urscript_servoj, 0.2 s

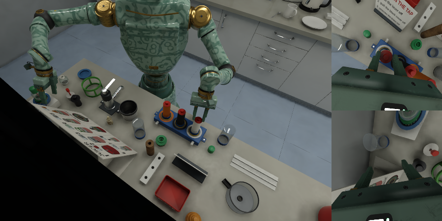R joints 76 83 -67 110 99 -93 -33, 482 -480 178, 33 -15 -93, -94 0 -33, 80. L joints 49 35 -26 110 93 -133 -103, 549 251 163, 39 -8 -92, -14 -99 2, 34. Torso joints 286. Base. Camera 1021 99 898, -57 -1 -82, -5 100 3
servoj([1.3257, 1.4507, -1.1635, 1.9143, 1.7193, -1.6227, -0.5780]) # right
rq_move(69) # right
servoj([0.8623, 0.6023, -0.4468, 1.9260, 1.6190, -2.3165, -1.8049]) # left
rq_move(175) # left
set_torso([0.286])
set_base([0.000, 0.000, 0.0000])

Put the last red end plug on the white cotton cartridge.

servoj([1.3253, 1.4494, -1.1641, 1.9132, 1.7185, -1.6226, -0.5778]) # right
servoj([0.8583, 0.5988, -0.4480, 1.9226, 1.6135, -2.3130, -1.8084]) # left
set_base([0.000, 0.000, -0.0003])
